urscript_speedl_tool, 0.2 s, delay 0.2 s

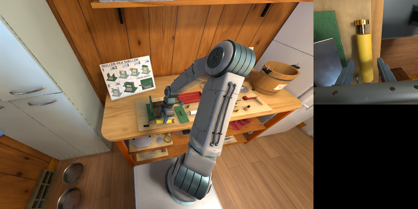R 48 653 451, -17 97 -18, 23 -14 -96, 48. Base. Camera 722, 0 74 67, 100 0 0

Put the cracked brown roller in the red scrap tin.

speedl(in_tool([-0.026, -0.156, -0.162, 0.21, 0.28, 0.02]), a=5)
rq_move(144)
set_base([0.000, 0.000, 0.00])
